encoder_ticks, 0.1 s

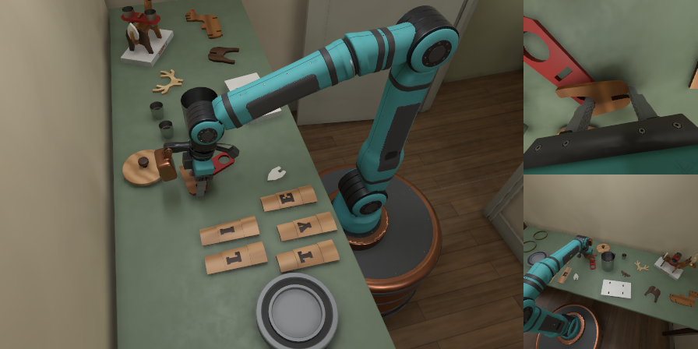R joints 2 -7 116 1 58 -4, 614 -20 25, 21 0 -98, -2 100 0, 62. Camera 628 664 894, -18 -60 -78, -96 29 0
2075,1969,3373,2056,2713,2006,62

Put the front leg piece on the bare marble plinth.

2074,1963,3354,2055,2737,2007,52
